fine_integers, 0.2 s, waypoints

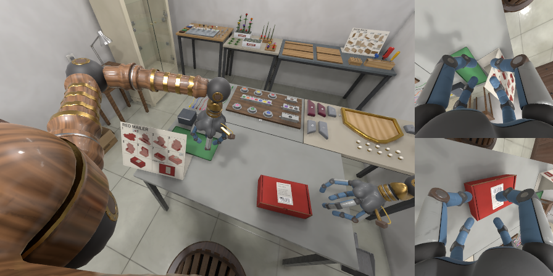R 538 -401 191, -9 55 -83, 70 63 34, 80, tips 0 -50 179, 50 0 179, 0 50 179, -50 0 179. L 548 199 347, -3 14 -99, -95 -31 -2, 50, tips 0 34 179, 35 0 179, 0 -35 179, -35 0 179. Base. Camera 109 27 932, 60 23 -77, 36 -93 0
53842,-40093,19078,-10044,-25558,-7204,7983,0,-4976,17868,4950,-20,17865,13,4967,17864,-5018,-24,17867,54781,19941,34663,-24659,17824,1544,4978,0,3446,17909,3502,-18,17852,21,-3492,17878,-3464,15,17881,0,0,0

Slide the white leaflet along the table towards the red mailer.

53776,-42201,19664,-10182,-25592,-7155,8009,0,-5019,17864,4962,-20,17859,13,4980,17858,-4980,-13,17857,56336,24247,36219,-26326,16802,2507,4977,0,3451,17908,3514,-19,17848,21,-3501,17874,-3507,35,17892,7,2,4
